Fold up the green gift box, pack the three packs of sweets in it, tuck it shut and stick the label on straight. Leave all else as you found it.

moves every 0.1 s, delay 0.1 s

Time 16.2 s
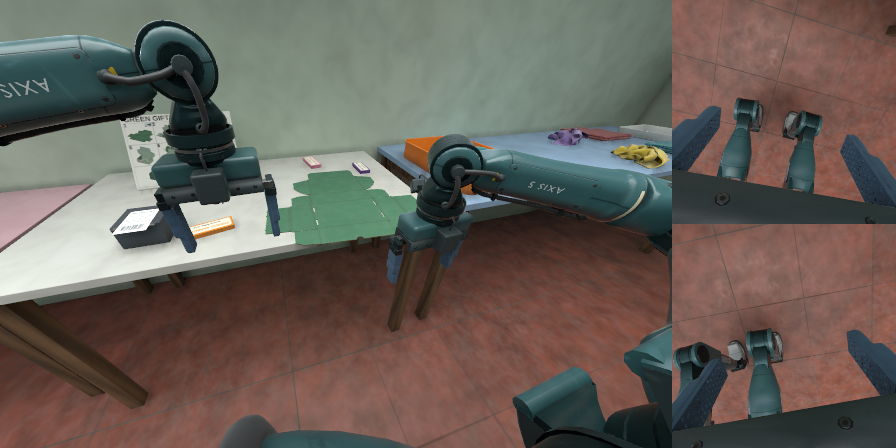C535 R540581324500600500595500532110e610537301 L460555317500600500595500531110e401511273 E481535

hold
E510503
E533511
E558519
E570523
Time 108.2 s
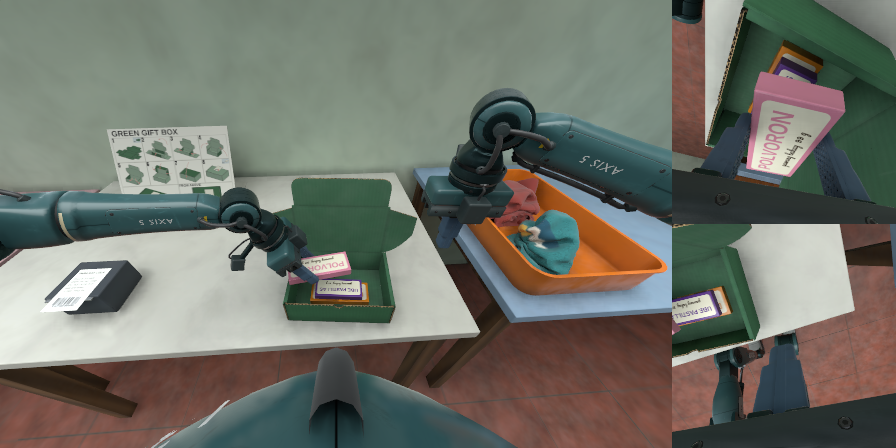C541 R549576321500600500600500497000e613539286 L491606331549587505490500599055e397542298 E500541

L526508503501516499500
L508502501
hold
hold
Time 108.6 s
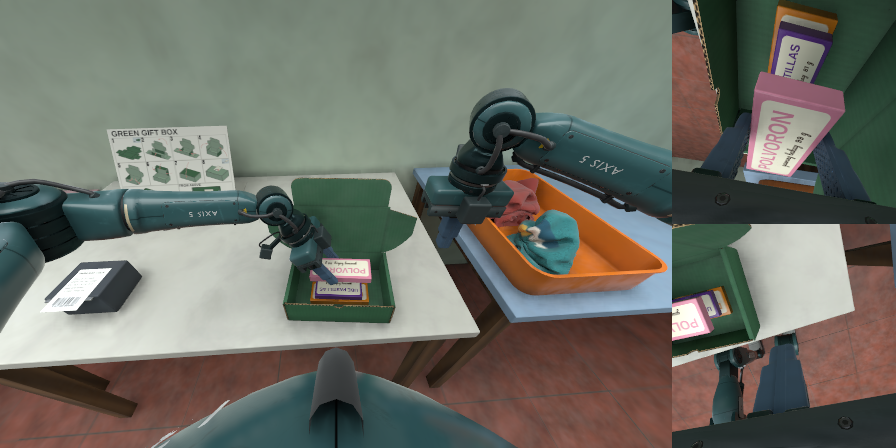C541 R549576321500600500600500497000e613539286 L498608332550586498504499600055e404545302 E500541

hold
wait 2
L499500501
hold
hold
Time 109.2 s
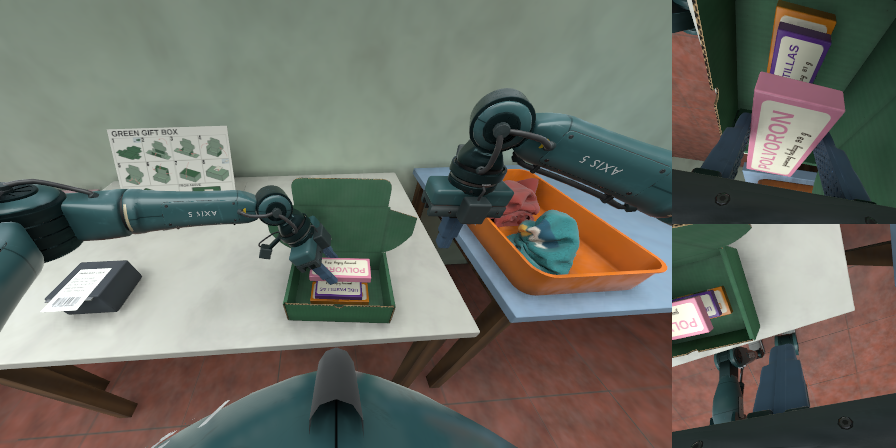C541 R549576321500600500600500497000e613539286 L498609332550587499504499600055e404545302 E500541

hold
L499512500
L500524500500500500504
L500529500
L500527501
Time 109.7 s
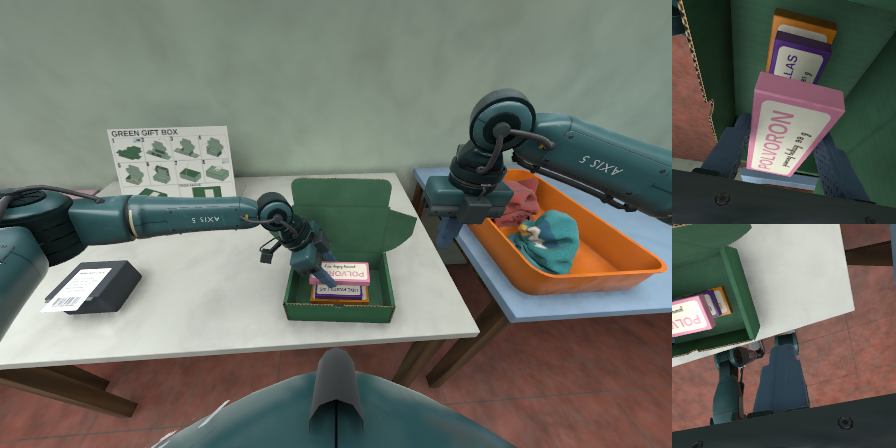C541 R549576321500600500600500497000e613539286 L498615332550587498504500600055e405549302 E500541

L500521500
L500514500
L500508500
L500505500500500500519
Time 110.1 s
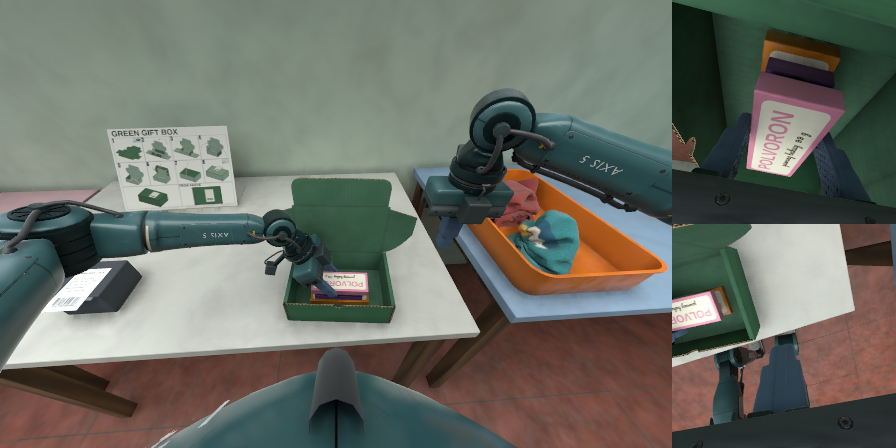C541 R549576321500600500600500497000e613539286 L498624332550587499504500600056e406553302 E500541

L500503500
hold
hold
hold
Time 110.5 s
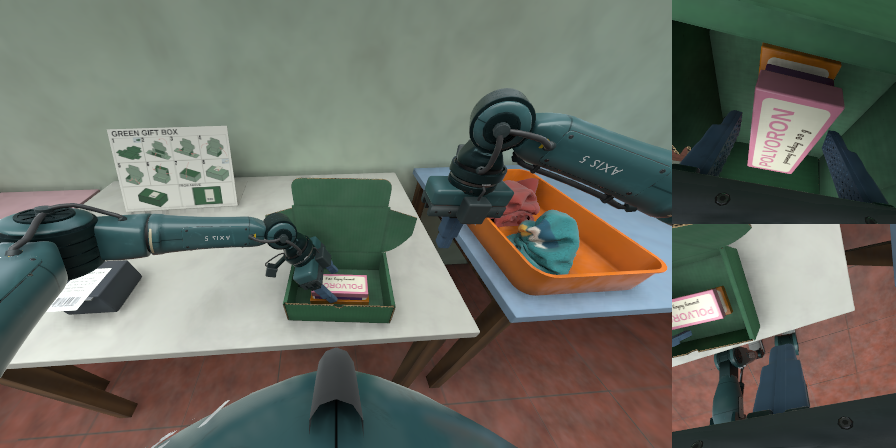C541 R549576321500600500600500497000e613539286 L498625332550587499504500600075e406553302 E500541

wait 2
R490500505 L500490500
R479500511 L500480500
R475500514 L499477500e497484501
R475500514e479492517 L498477499501502500474e499488501
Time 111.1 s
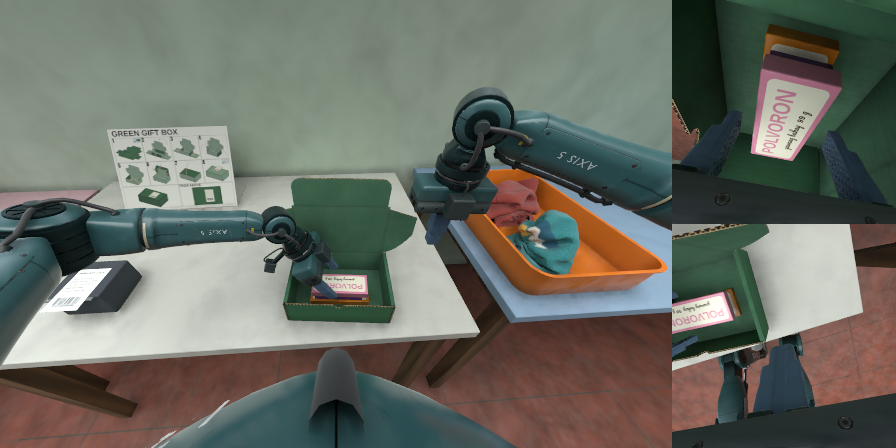C541 R542576325500600499600500497000e607539292 L498618332550587499504499600075e405549302 E500541

R476499513e479491516 L491473494507511501500e488484495
R476499513 L481470489515521501460
R477499513 L475476489518526502468
R476499514 L474485491517527503464
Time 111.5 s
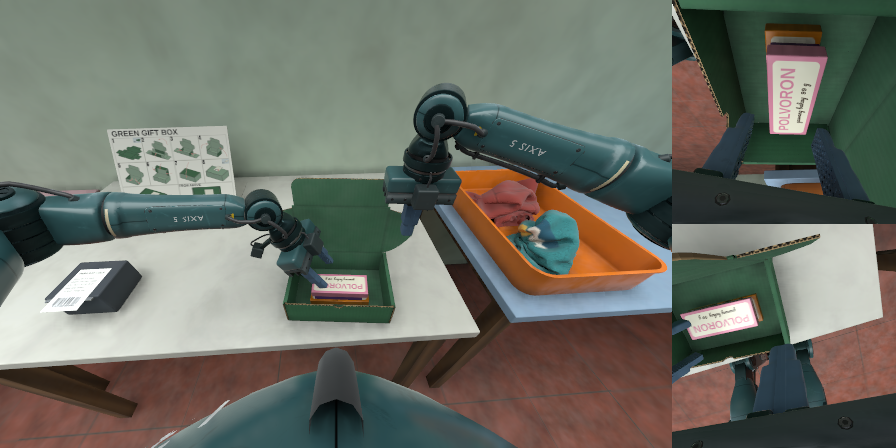C541 R531576331500600499600500497000e597537299 L491606329548587502530481594045e397543298 E500541

R476500514 L476493493516527504500
R476501513 L478498495517527504473
R476501512 L480500496517527504500
R476501513 L481501497516528504482
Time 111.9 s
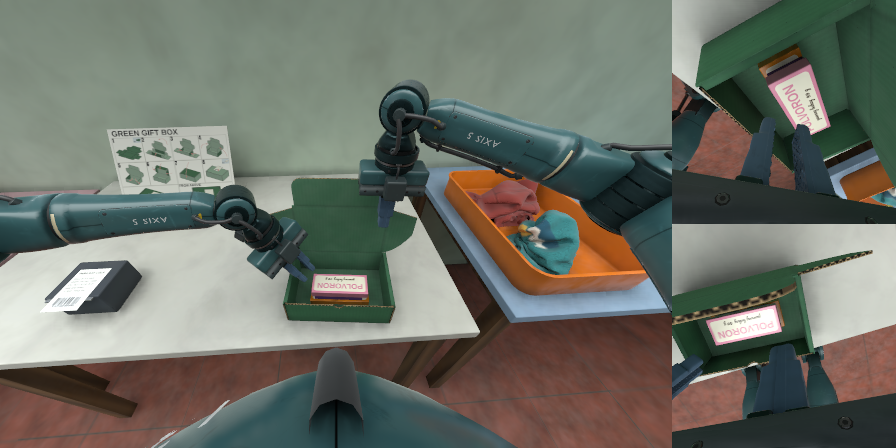C541 R521576337500600499600500497000e587536305 L481605326545589505565463566009e389541292 E500541

R479501514 L482502498516528504500e490497490
R482502515 L483504499516528504500e490497490
R483502515 L485506500516528504500
R484502514 L487509502515527504500
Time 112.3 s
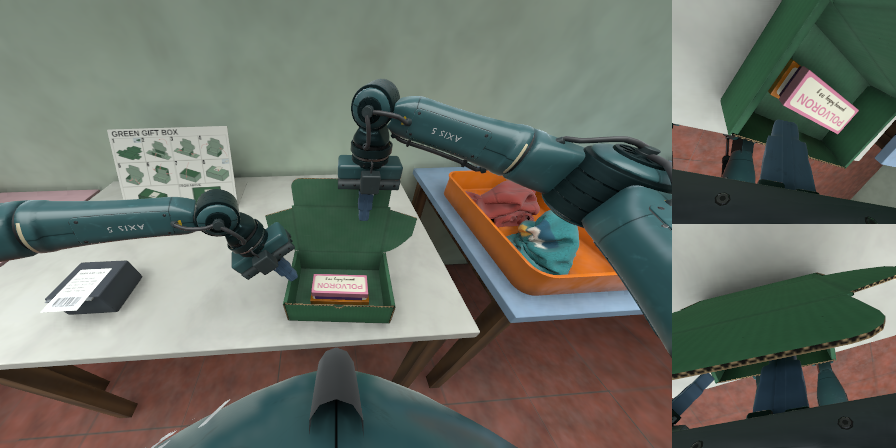C541 R512577344500600499600500497000e577535308 L473606326542590509587457523000e385541287 E500541

R490501513 L492513502514524504500
R497500512 L497516502511519503500
R501499512 L500519500506511502500
R501500511 L500519500
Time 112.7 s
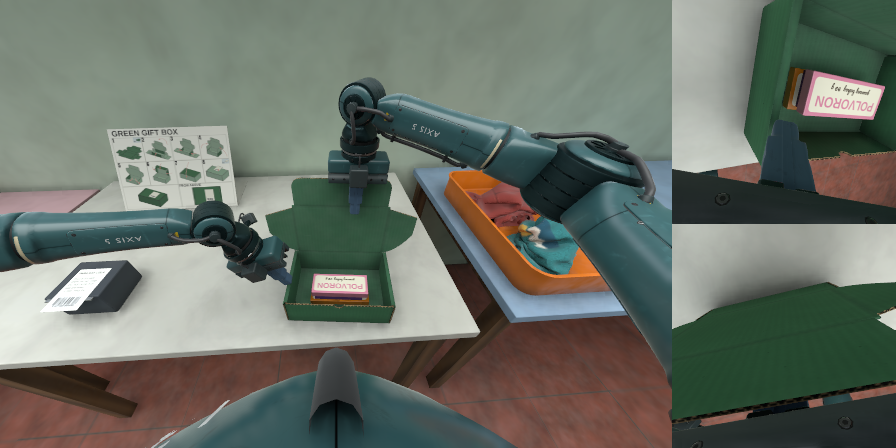C541 R510577349500600500600500497000e572535309 L471613326541590511591460491000e384544287 E500541

R500500507 L500512500
hold
hold
hold
hold
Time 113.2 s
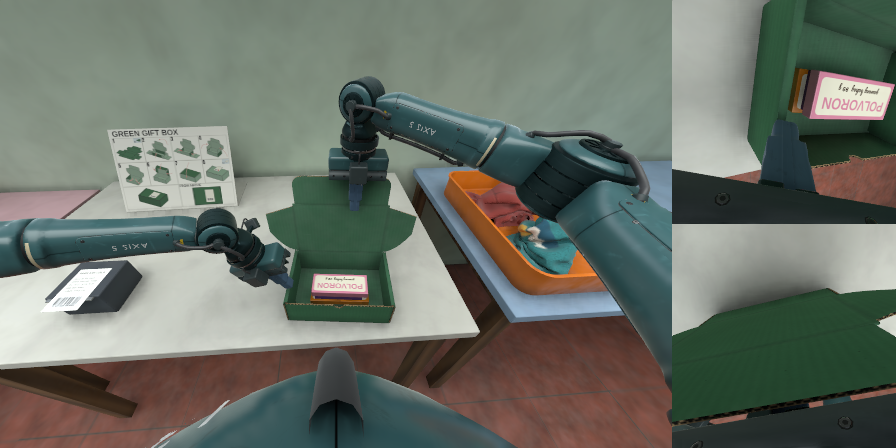C541 R510577351500600500600500497000e571535310 L471615326542590511591459490000e384545287 E500541

hold
R500501502
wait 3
R500508500
R500514499
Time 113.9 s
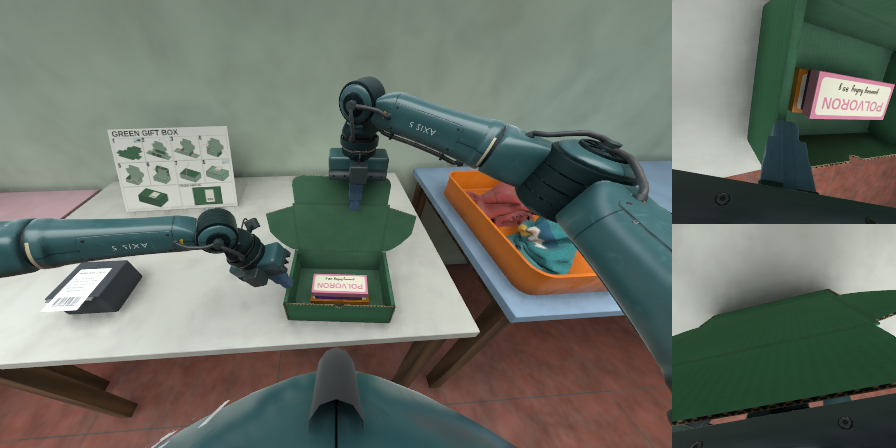C541 R510577351500600500600500497000e571536310 L471615326542590511591459490000e384545287 E500541

R500513497501500500500
R501508496503500499500
R501509497507500499500
R500511500512500500500
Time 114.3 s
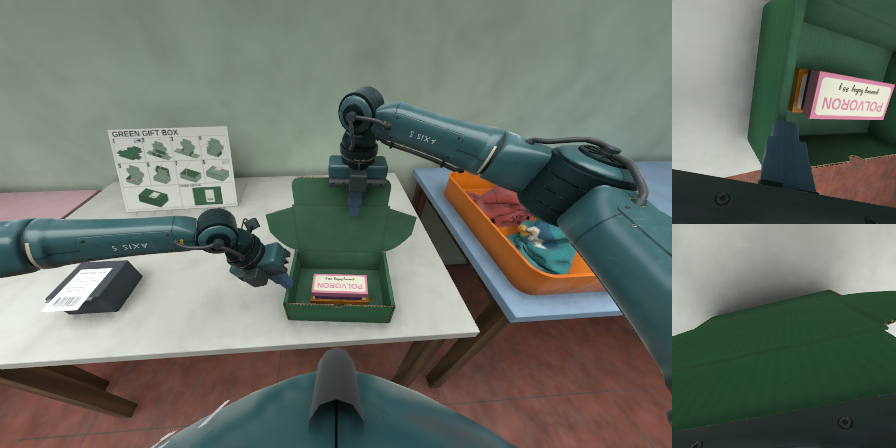C541 R510580350500600504600500497000e574537309 L471615327542590511591459490000e384545287 E500541

R500512501515500500500
R501513500517500499500
R501515497517500499500
R500517494517500499500
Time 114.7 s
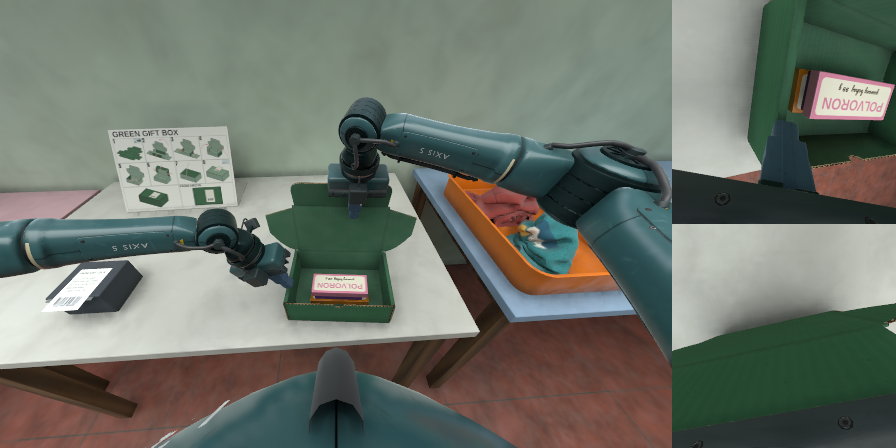C541 R510581349501595530600500497000e580536308 L471615327542590512591459490000e384545287 E500541

R500521493517500499500
R500522494517500499500
R500521497516500499500
R500522499515499499500
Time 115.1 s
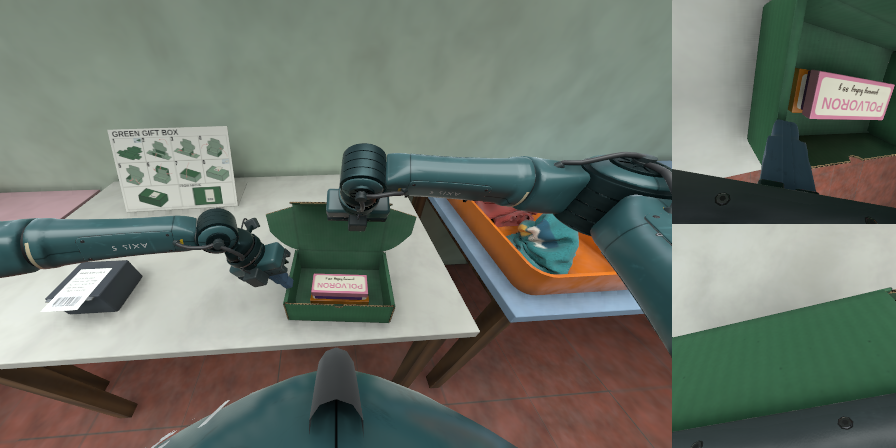C541 R510587346502584554600500496000e583540307 L471615327542590511591459490000e384545287 E500541

R500526501510499500500
R501529503504500500500
R501528506499500500500
R501524509497500500500
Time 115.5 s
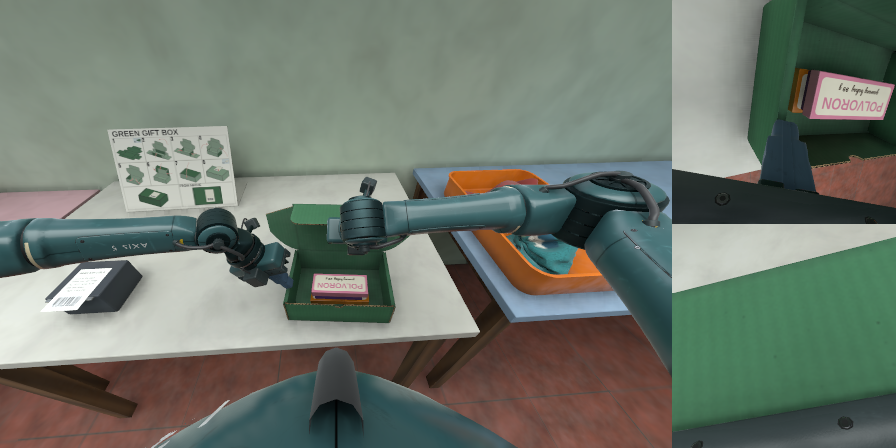C541 R510598346502577563600500497000e583546306 L471615326542590511591459490000e384545287 E500541

R501520510
R500517509498500500500
R500515506492500500500
R500514501485500501500
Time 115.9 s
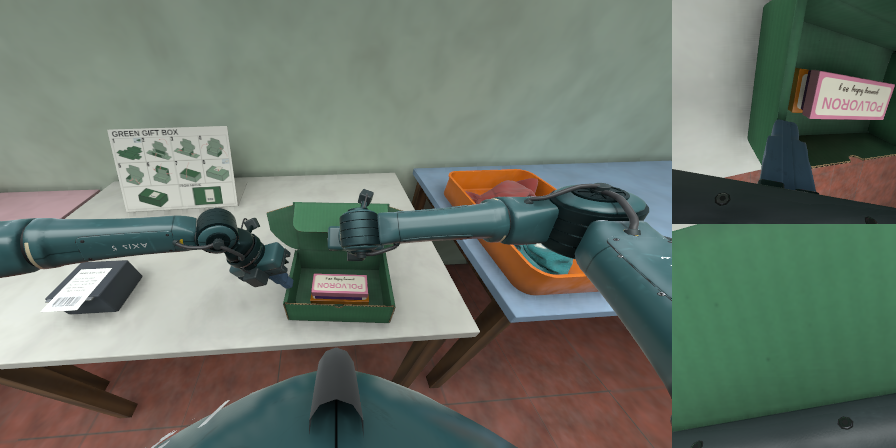C541 R510606349502580560600500497000e582549306 L471615326542590511591459490000e384545287 E500541

R501512499482500501500
R500510497482500501500
R500500486488500500500
R499488473495500500500
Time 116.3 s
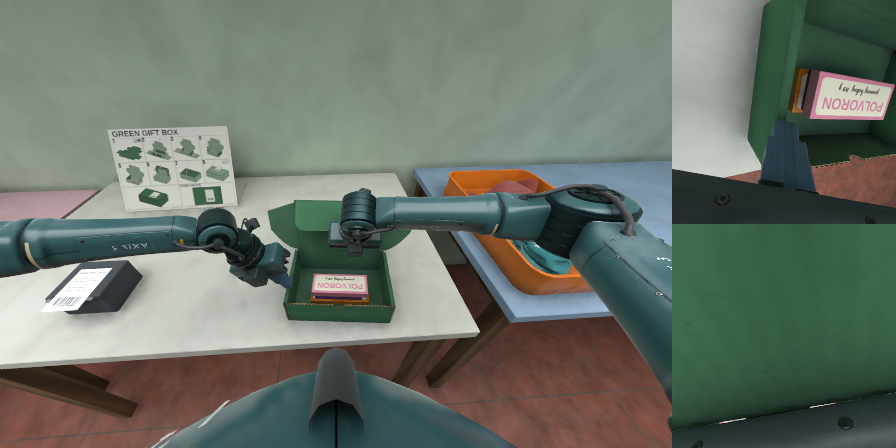C541 R510609348501592539600500497000e581548307 L471615326542590511591459490000e384545287 E500541

R499474471495500500500
R499463475492500500500 L499504500
R499455479487500501500 L500497500
R499455482484500501500 L501490499
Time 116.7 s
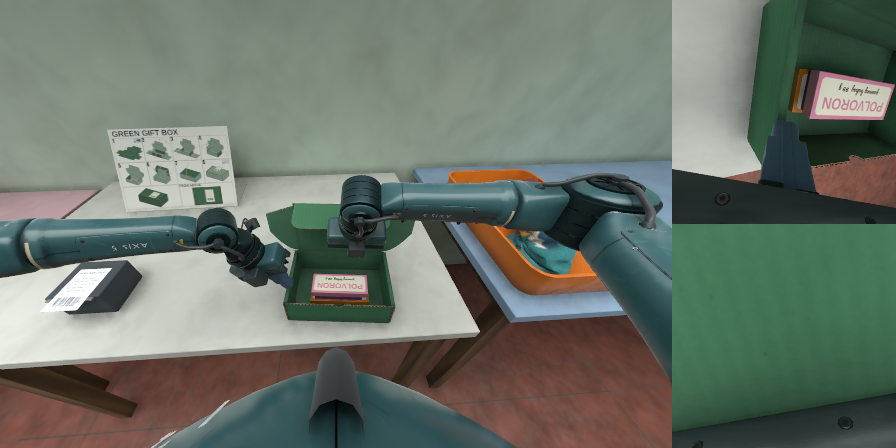C541 R509597336501596529600500497000e583541306 L471614326541590511591459491000e384545287 E500541

R500470489489500500500 L501489499
R500489496
L500500500
hold
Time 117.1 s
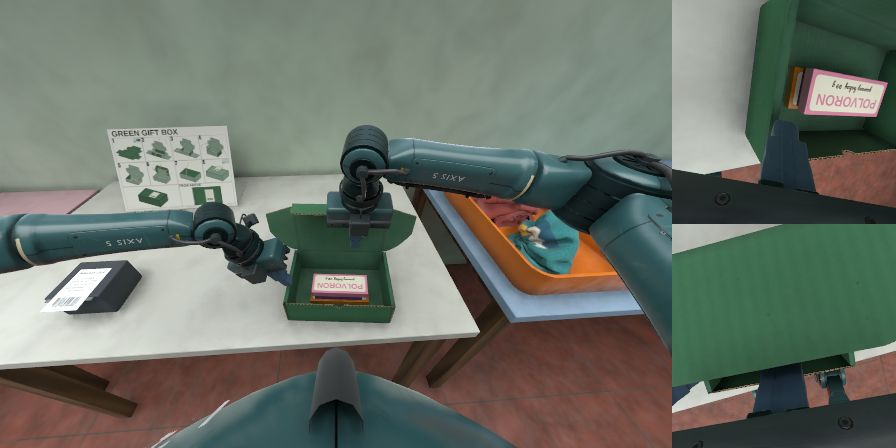C541 R509587332501599517600500497000e582538306 L471611326541590511591460491000e384543286 E500541

hold
hold
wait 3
R518497489496512505510 L491492504493488498510
R537494478492525510520 L482483510487477497517e491489491
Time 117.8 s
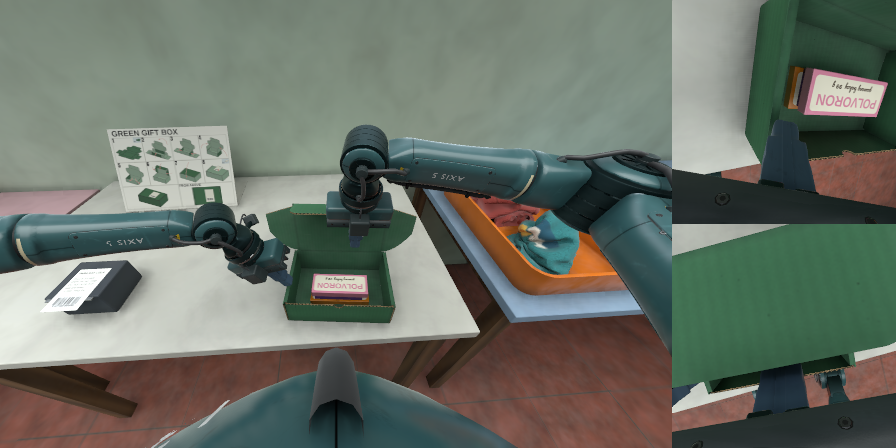C541 R512586330499599515599502490000e586538305 L470610326541590510591458499003e384543285 E500541

R547492478490529511500 L479479513484473496500
R547490486489529511521 L478479513484473496514
R546489497489530511500 L477480515484473496500
R545488506490529511513 L478479516483473497510
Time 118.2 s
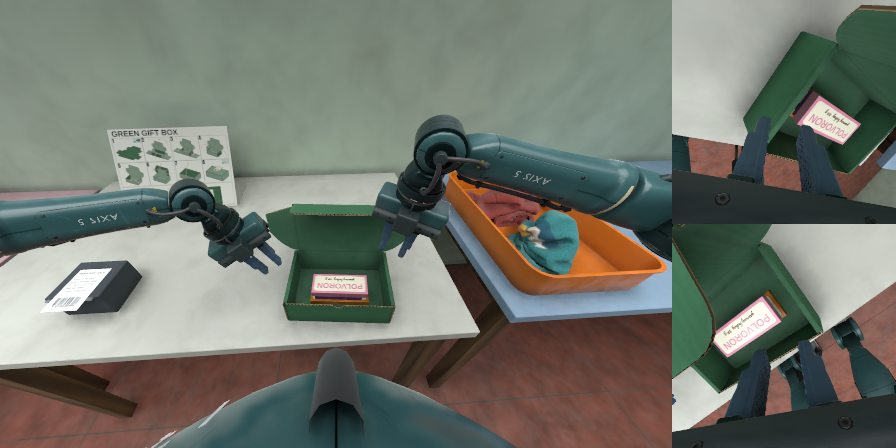C541 R532582324486599503584514447030e607541292 L460601332543590506579459545026e380539281 E500541

R542488516490529511500 L479478518483473497500
R538489524489529511500 L479477520484473497505
R533490531489529511500 L480477522484474497500
R527492536489528511500 L484475525484474497500
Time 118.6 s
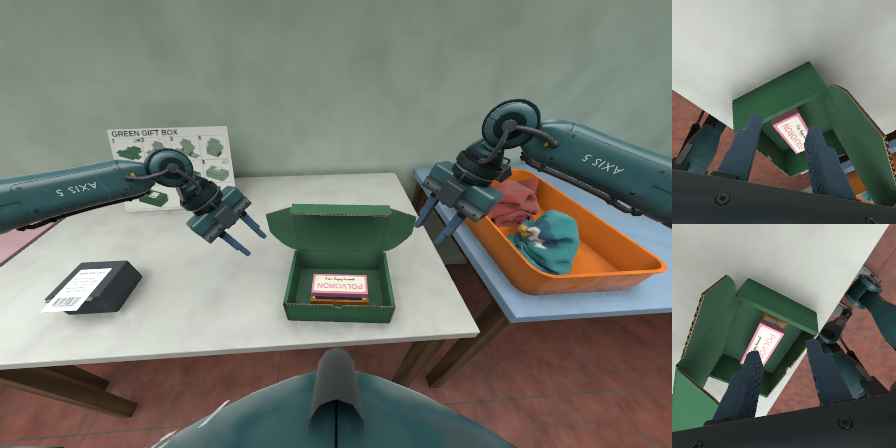C541 R549577334469595498550514414040e616542282 L451591341546589502551472582040e380536281 E500541

R517497541489528511500 L491475529483473497500e513487515
R506504541490528511500e490502512 L501477532484474497500
R491515530491526510500 L515489526485477498500
R478524517492522508500 L527503516488480499500
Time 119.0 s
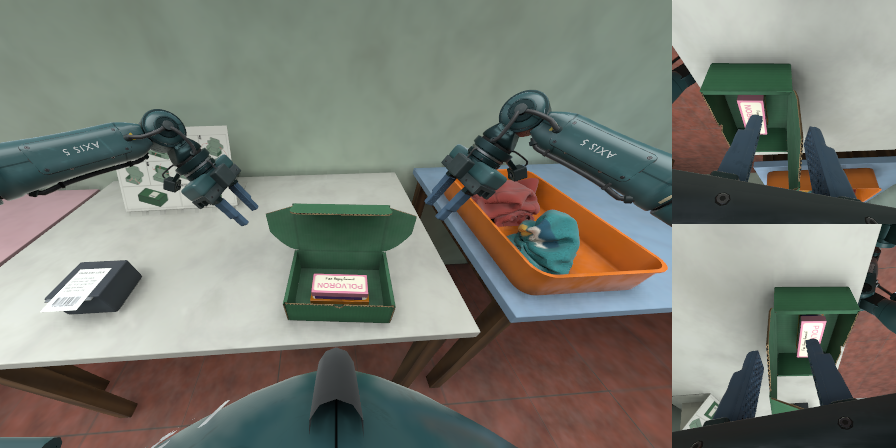C541 R552578350453588499509504400040e613543286 L451582353550587498514494599040e387532289 E500541

R475530507495513504500 L526517507493488500500
R481528503499505501486 L519523502498496500486
R488519500 L511518500
R494509500501500500472 L505509500501500499475
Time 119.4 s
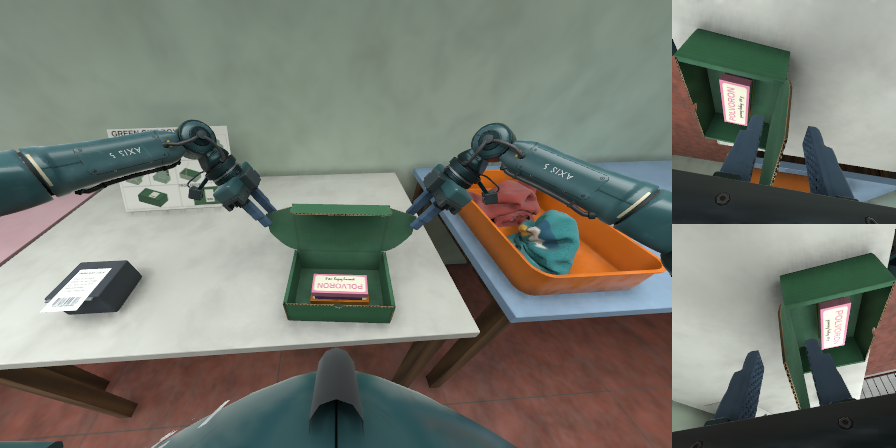C541 R544589352450586501497499400031e611548288 L460590355550587498503500600028e392534294 E500541

R498503499
hold
L500500500
R500500500500500500488 L500500500500500500488
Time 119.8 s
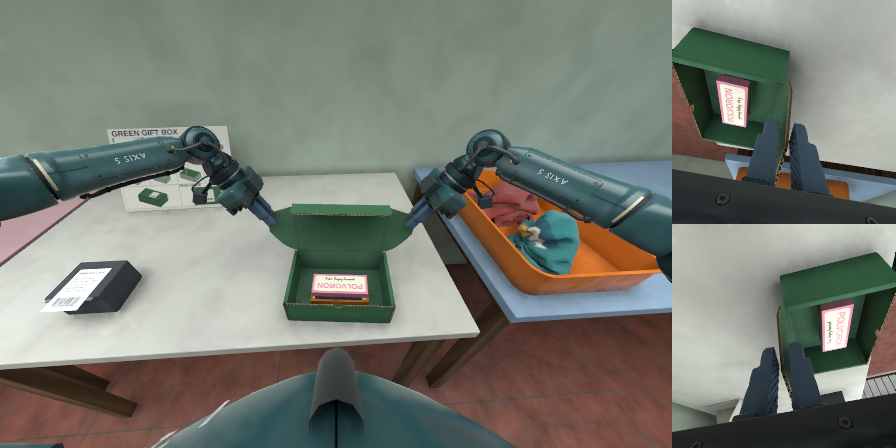C541 R543590352450586502497500400012e611549288 L461590355550586499503500600012e392535294 E500541

hold
hold
hold
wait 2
R500500499500508500500 L501500498500492500500
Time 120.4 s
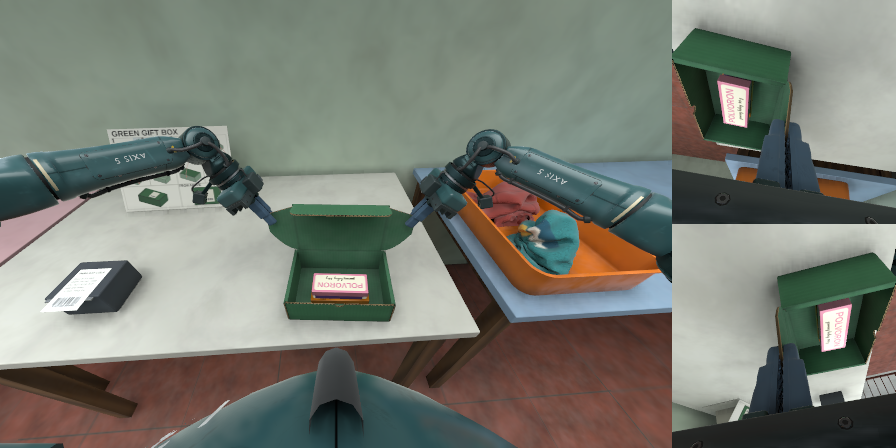C541 R543590352450586501497500400002e611549288 L460590355550586499503500600002e392535294 E500541

R500500497500516500500 L501500495500484500500
R499500494501519500500 L502500493500481500500
R498499493500520500500 L502500492500480500500
R497499492500520500500 L502500492499480500500
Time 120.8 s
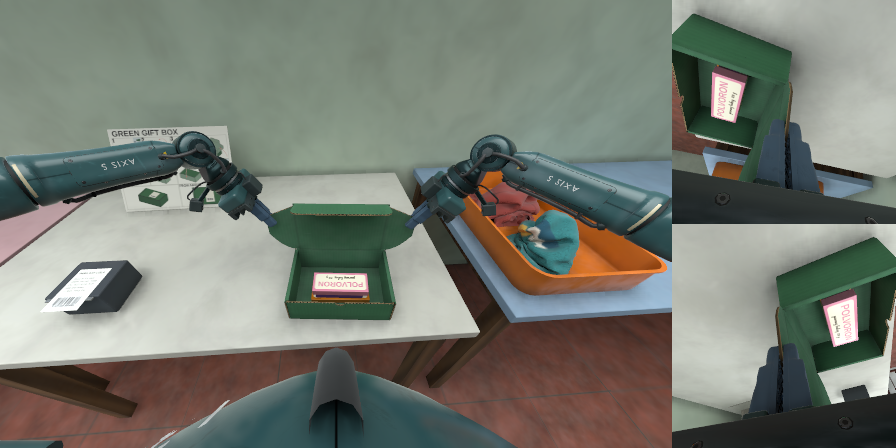C541 R543590350451586513474500403002e615548283 L461590353549586511480499598002e386533289 E500541

R497499492500520500500 L503500491499481500500
R496499492500519500500 L503500492499481500500
R496499493500519500500 L504500492499481500500
R495499493500520500500 L504500492499480501500
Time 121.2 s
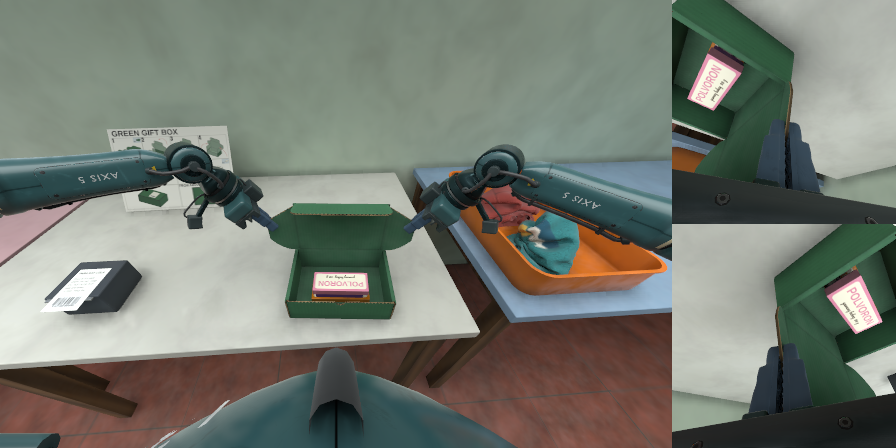C541 R541590347457586527447500415002e618547279 L462590350545586525453499588002e384530285 E500541

R494500494500520500500 L505500492499480501500e502488500
R494500494499519500500 L506501493499480500500e504488502
R494500494499519500500 L506501494498480500500
R493499494500520500500e494497508 L507501494498481500500
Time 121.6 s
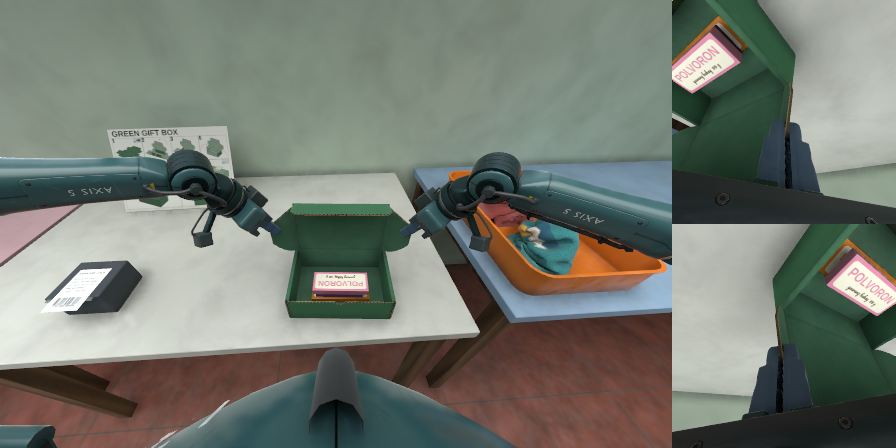C541 R539590344467586538425500434002e618547280 L465590347535586537429499570002e385525286 E500541

R492499495500520500500e493496510 L507501494499481500500
R492499496500519500500 L507501494499480500500
R492500496500519501500 L507501495499481500500
R492500497500519501500 L508501496499481500500
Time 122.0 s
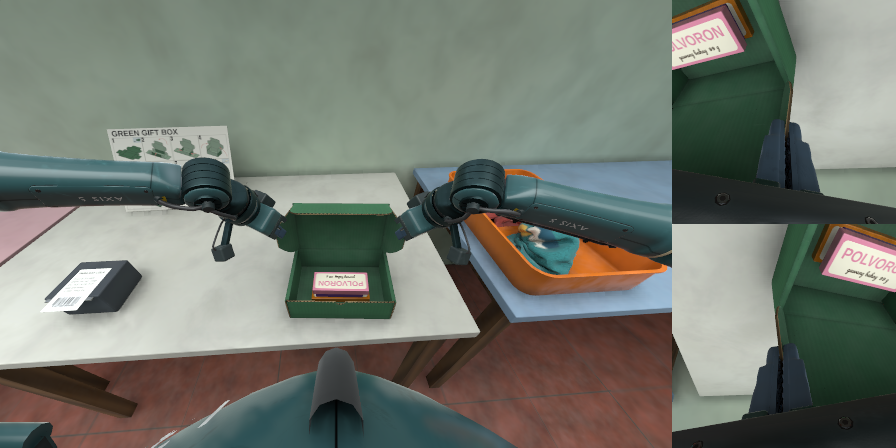C541 R536590342480586546409500459002e614546285 L468590344523586546411500546002e390523290 E500541

R491499497500520500500 L508501496498480500500
R491499498500520500500 L508501497498480500500
R490500499500518501514 L509501498499482499514e520495514
R487500500502513506500 L513501499501487495500e514498510
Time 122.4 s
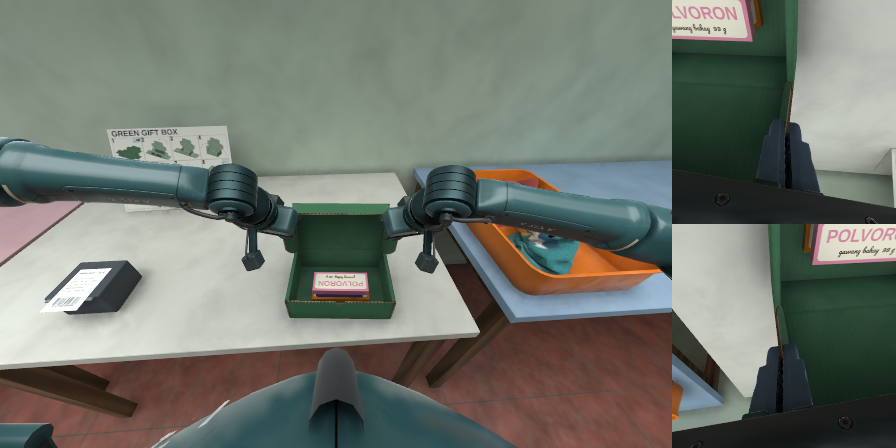C541 R532590341494586550401500488002e606547293 L471590343509586550402500518002e398521296 E500541

R482500501505506510524 L518501501504494490525
R480500502507498512500 L521499501505501487500
R480499503507493513515 L520498501506507486517
R482498502506490514500 L518497501506510486500
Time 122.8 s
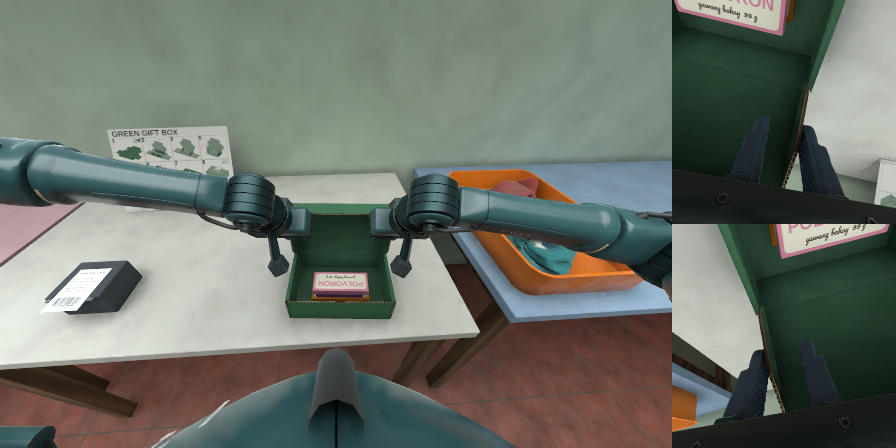C541 R524589342485581557401486493036e606551292 L479590343518581556402514512035e397525297 E500541

R487497501504491512500 L513497501503509488500
R504496495497497507500 L496496496496502493500
R522493488489504503500 L477493490488496498500e483489483
R531484484485508501500 L468484486485493501500e482481479
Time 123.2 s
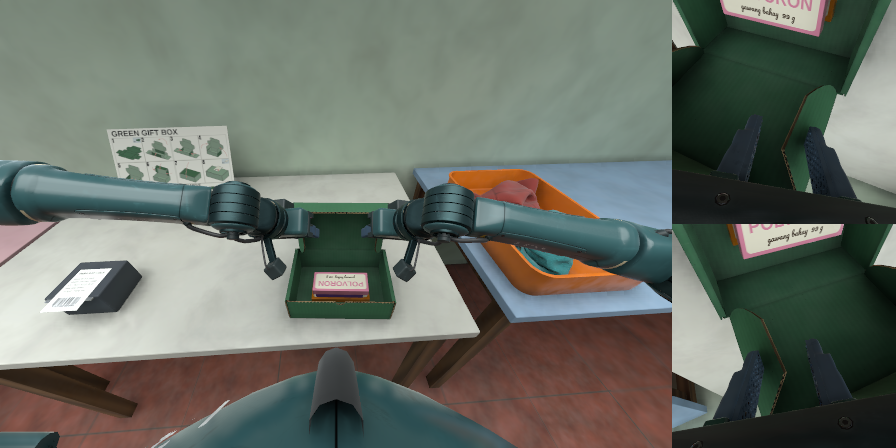C541 R523588340470578555405473487040e612551286 L480589342533578553406527518040e391526291 E500541

R533476483483508500496 L466476485484492502496
R535478490483508499500 L464478491484492502500
R537484500483508499500e508484491 L463484501483492502500
R531492513483508499500e501488500 L471492515483492502500
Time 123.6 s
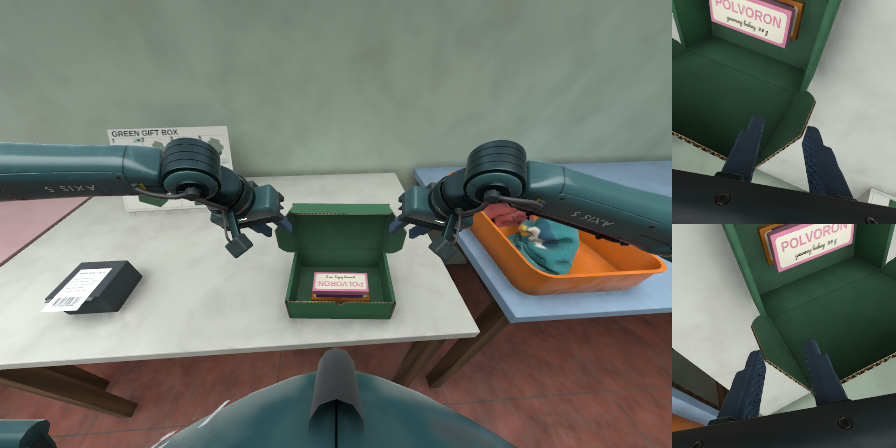C541 R538579335476589538404472505036e618544281 L465580338526589537404528501036e384521283 E500541

R522498524484508499500 L480498525483492502500
R511504530483508499500 L491504531483492501500
R502507531484508499500 L499506532484492501500
R496509527484508499500 L506508527484492502500
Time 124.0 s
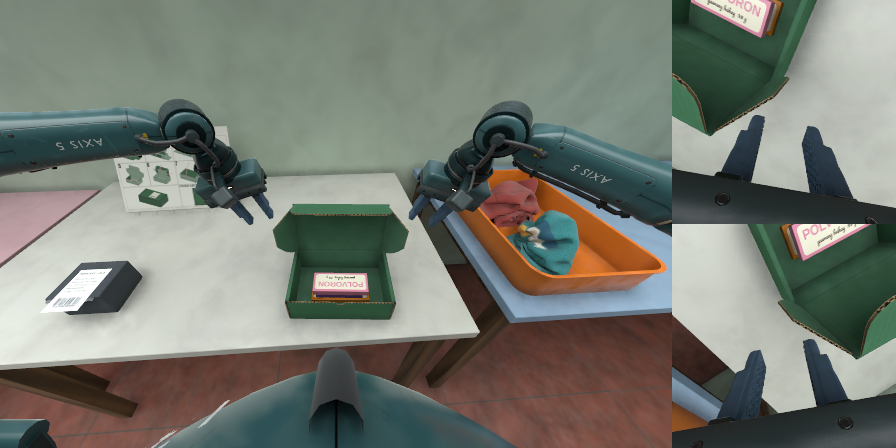C541 R546579346480596517406476524036e610542289 L458580349521596516405524482036e392521292 E500541

R492509522484508499500 L510509521485491502500
R489509517485509499500 L512509517485491502500
R487508513485509499500 L513508513485492502500
R487507506485508499500 L513507506485492501500
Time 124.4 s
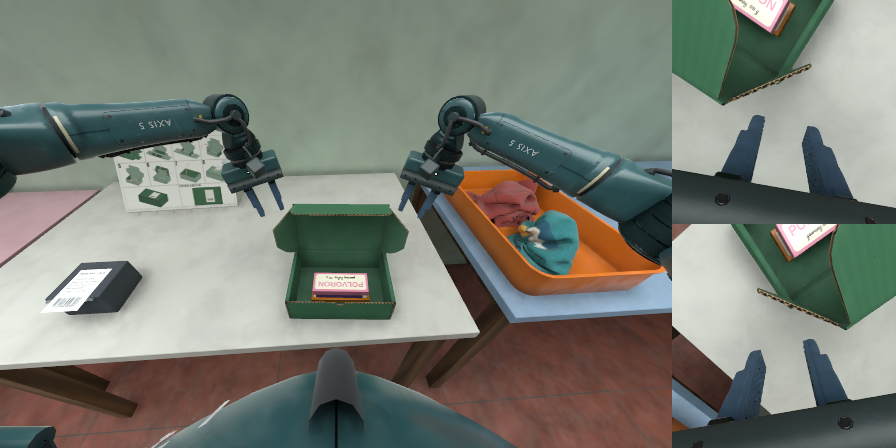C541 R542583355482598496410485540036e596542300 L462584358518598494407515466036e408524303 E500541

R487506500485508499500 L513506499484492501500
R487505497484508499500 L512505497484492502500
R489505497485507500500 L511504497486493502500
R493504498491505500500 L507503498491495501500
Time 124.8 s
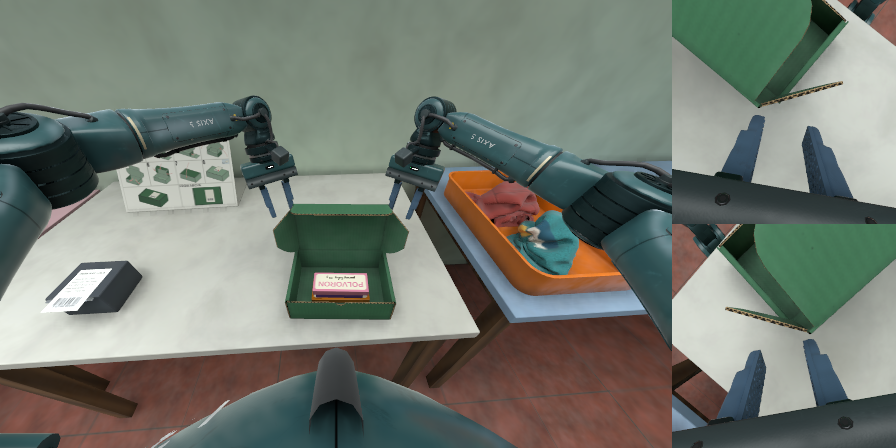C541 R536585355481595475415497553036e584543306 L468586357517595473412503453036e421528308 E500541

hold
hold
hold
hold
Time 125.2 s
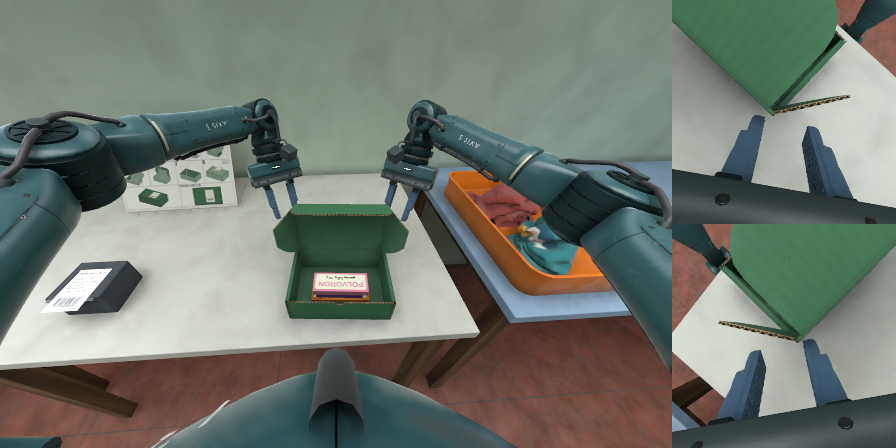C541 R535586355480593471417500556036e583543306 L469586357518593469414500450036e423529309 E500541

hold
R492500499 L508500497
R483500497500499500500 L517500494500499500500
R480500495 L519500493
R484500494501499501500 L516500493502500499500
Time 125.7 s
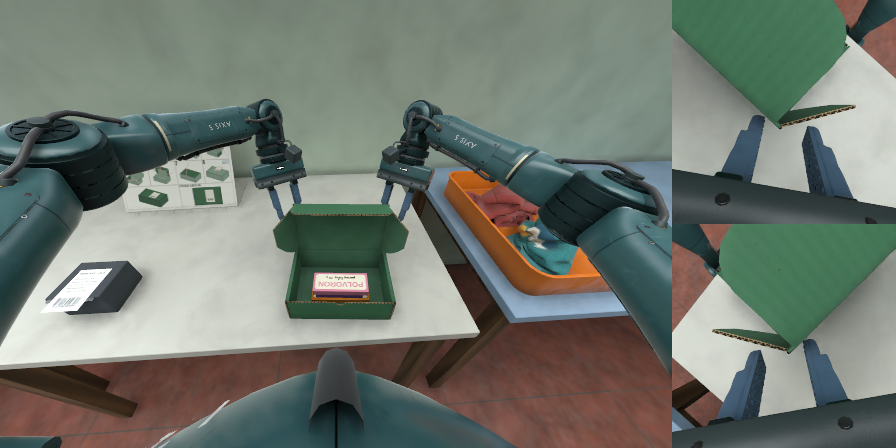C541 R530586354481594470416500555036e581543307 L473587355518593469414500449036e424529309 E500541

R488501490505500503500 L512501489505500496500
R492503484508500505500 L507503483508500494500
R496506477511499508500 L504506476511501492500e461493485
R497509473514498509500 L502510472513502491500
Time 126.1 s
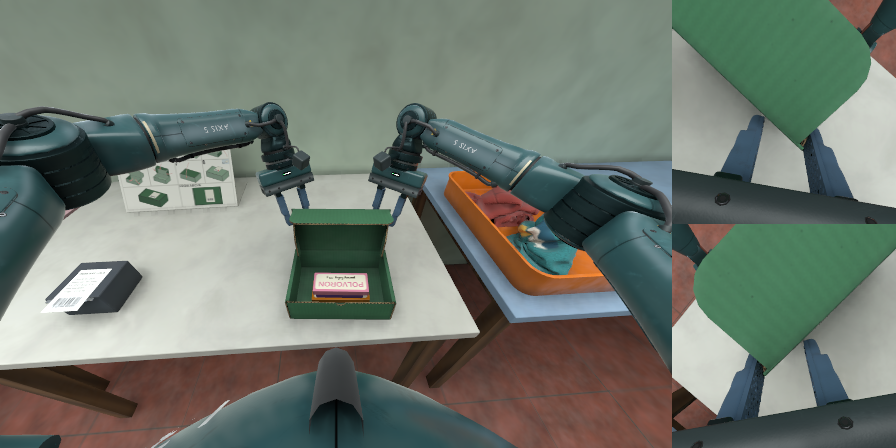C541 R526587348476595478416491554036e591546303 L477587350523595478414509450037e413526305 E500541

R498513472516496510500 L501514470514504490500
R498517473516495510500 L501518471514505490497
R498521474515494509500 L500521474515506491500
R499523477515493508500 L500524476515507493500
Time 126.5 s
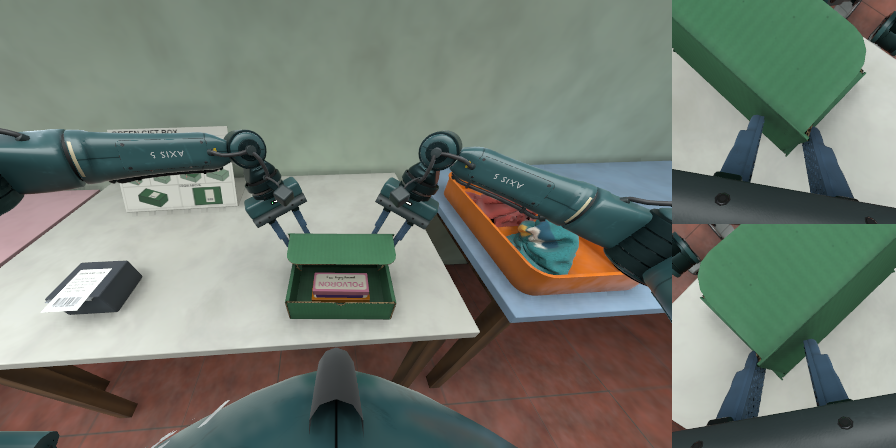C541 R526593336464593499416468544036e607553291 L477593338536593497414532460035e396528296 E500541

R499526481516492507500 L500527480515508493500
R499528483516492505500 L501529483515509494500
R498528487515491504500 L501529487514509495500
R499525491512491503500 L501526491512508496500
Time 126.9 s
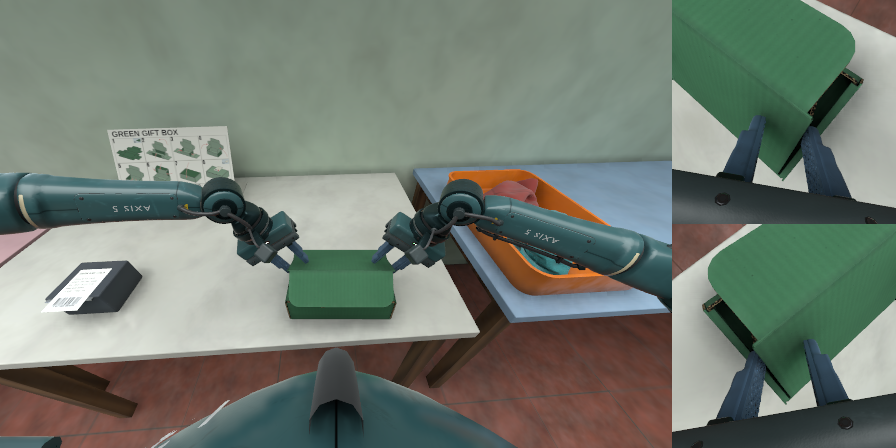C541 R525605328455588516415452524037e615559279 L477605329546588514415548480035e387535290 E500541

R502512497503495502500 L498512497503505498500
R504497501493499501500 L496497501493502500500
R506489504489501500500e498489508 L494489505489500501500
R506488504489501500500e497490509 L494488505489499501500e503492504
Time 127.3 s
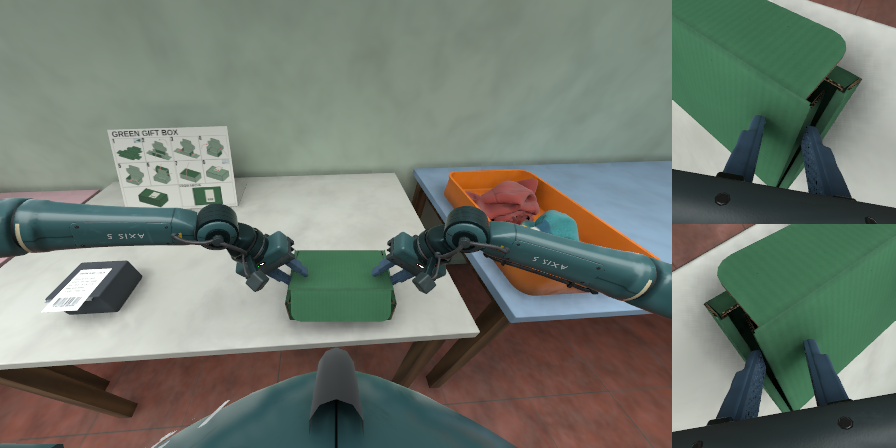C541 R526608327452586514416450519036e616559279 L476608328549586511415550485035e386536289 E500541

R507486506490503499500 L493486506490497502500
R508484507490504497500 L492484508491495503500
R508483508491505497500 L492484509491495504500
R509483510491506497500 L491483511491495504500
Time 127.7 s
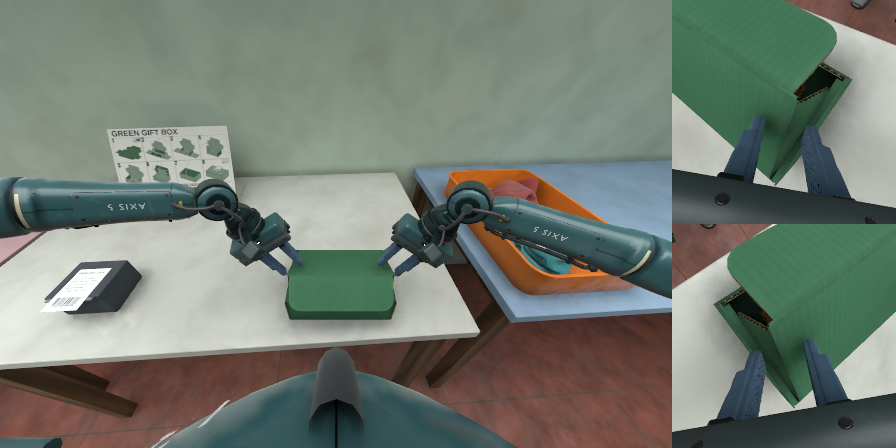C541 R530601329454589502416456530036e614555283 L473601331546589501414545474034e388532290 E500541

R519481515488506495500 L483481515488494505500
R525479518486504494507 L473478516486494506500
R512479512493491496500 L467476501491497504500
R495482503502477498513 L466477482497499502500
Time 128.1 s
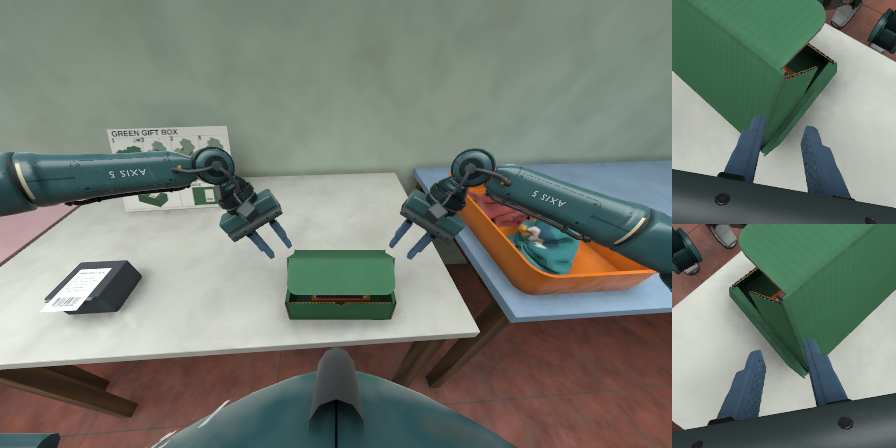C541 R538592336460591490415467541042e610550288 L464592337540591488414532460034e388528290 E500541

R487484498507471499500 L464478473
R485485498507470500508 L467480474
R485488498507470500500 L481488484
R484490496507470500508 L494496494
